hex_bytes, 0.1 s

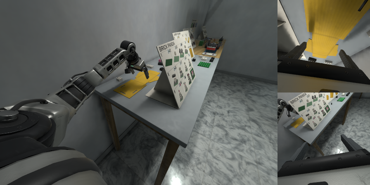R 332 91 45, -4 54 84, 100 -3 7, 110. L 8 288 611, 30 87 40, -80 0 60, 110. Base. Head 38 36. Camera 345, 0 58 81, 100 0 0

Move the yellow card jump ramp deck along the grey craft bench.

80080080080080080000080E80988C7FA8027F4000800800800800800
